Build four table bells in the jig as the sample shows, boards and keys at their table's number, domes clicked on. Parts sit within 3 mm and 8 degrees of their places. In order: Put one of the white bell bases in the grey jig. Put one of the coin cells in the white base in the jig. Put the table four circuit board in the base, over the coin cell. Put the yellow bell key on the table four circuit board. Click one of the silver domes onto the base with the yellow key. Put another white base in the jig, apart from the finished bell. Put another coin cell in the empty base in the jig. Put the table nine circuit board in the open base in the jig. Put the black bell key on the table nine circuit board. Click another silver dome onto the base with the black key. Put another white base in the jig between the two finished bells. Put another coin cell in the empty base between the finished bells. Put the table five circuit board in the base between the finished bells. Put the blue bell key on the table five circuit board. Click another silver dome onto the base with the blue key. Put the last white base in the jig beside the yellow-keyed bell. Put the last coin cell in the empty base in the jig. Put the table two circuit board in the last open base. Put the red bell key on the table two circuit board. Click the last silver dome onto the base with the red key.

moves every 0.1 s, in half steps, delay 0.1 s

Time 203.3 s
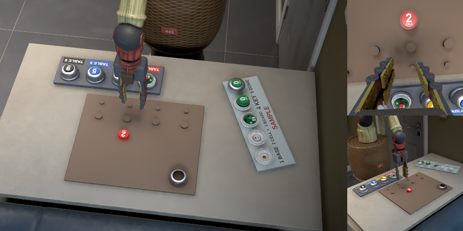C554 R471836509501600501402500517045e490690578

R475504424
R479508446
R486512464
R492512482498498500500
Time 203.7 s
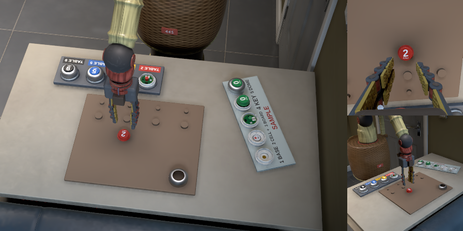C554 R466837492500600501401500516045e487699568

R498510494
R500506502
hold
R500498502
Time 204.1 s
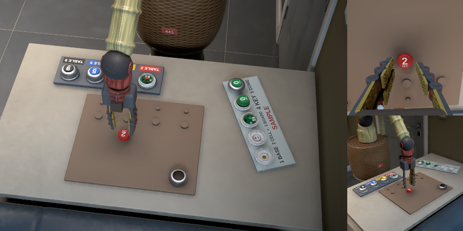C554 R465840490500600501401500516045e486702566

hold
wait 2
R498504502
R498510502
R500520502
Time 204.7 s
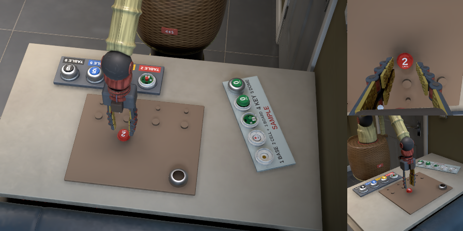C554 R465841490500600500401500516045e486702566

R500522500
R500522502
R500516502
R500510504
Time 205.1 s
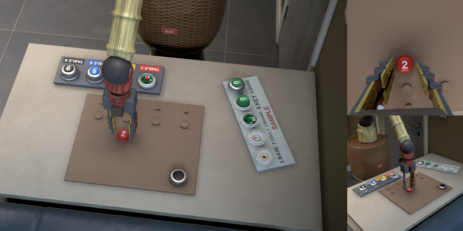C554 R465846489500600500401500516044e486705564

R500506502
R498502502
R498500502
hold
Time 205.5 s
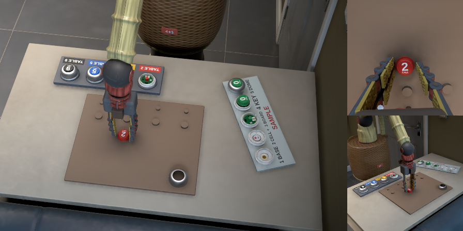C554 R465848489500600500401500516045e486707563

hold
hold
R500496502498500500480
hold
hold
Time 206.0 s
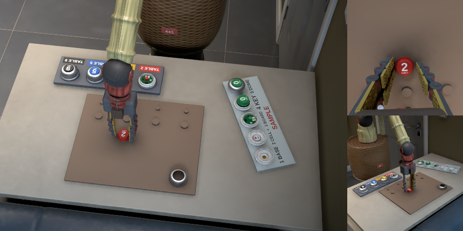C554 R465848489500600500401500516045e485706563

hold
hold
hold
hold
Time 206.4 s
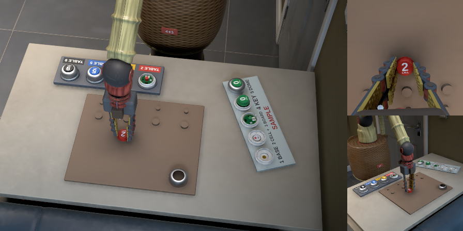C554 R465848489500600500401500516031e485706564

hold
R500498502500500500493
R500498502500500500504
R500490502
R500478502
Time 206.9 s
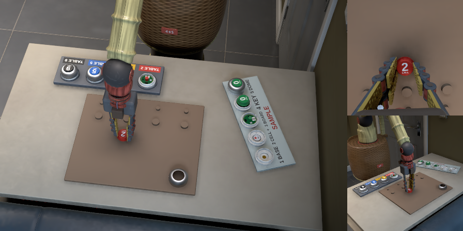C554 R465848489500600500401500516031e486706563

R500458506
R502436512
R510428534
R523434568
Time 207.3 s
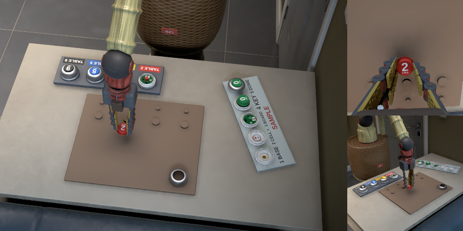C554 R465839491500600499401500516031e486701567

R531456598
R535476612
R537492616
R537498616
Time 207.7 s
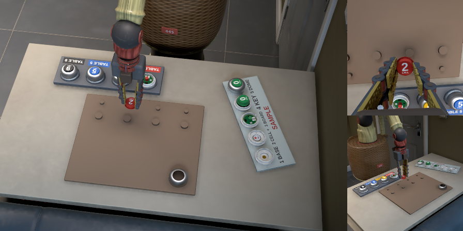C554 R472831511500600499401500516031e491687580

R535498612
R533498604
R529500588
R523504574
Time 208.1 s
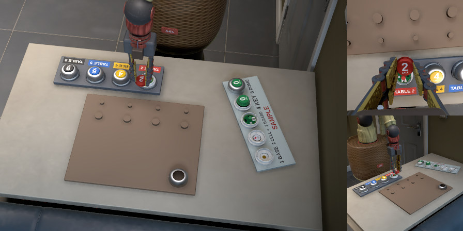C554 R479831533500600499401500516031e495679593

R517508554
R510512536
R504512520
R500510510
